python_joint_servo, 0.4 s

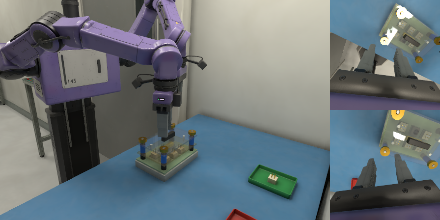R joints 119 -13 38 48 -1 -90 28, 594 32 171, 0 0 -100, -59 81 0, 42. L joints 154 15 22 103 -7 -70 -104, 488 176 207, -1 0 -100, 48 -88 -1, 42. Torso joints 690. Base. Camera 1048 -372 457, -70 62 -35, 66 75 1
right.servo_j([2.070, -0.234, 0.661, 0.832, -0.023, -1.569, 0.496])
right.gripper.move(0.042)
left.servo_j([2.681, 0.254, 0.384, 1.804, -0.120, -1.213, -1.807])
left.gripper.move(0.042)
torso.move(0.690)
base.move(0.000, 0.000, 0.000)

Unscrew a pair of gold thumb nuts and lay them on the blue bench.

right.servo_j([2.069, -0.234, 0.660, 0.832, -0.025, -1.566, 0.495])
left.servo_j([2.651, 0.233, 0.369, 1.857, -0.164, -1.102, -2.189])
torso.move(0.691)
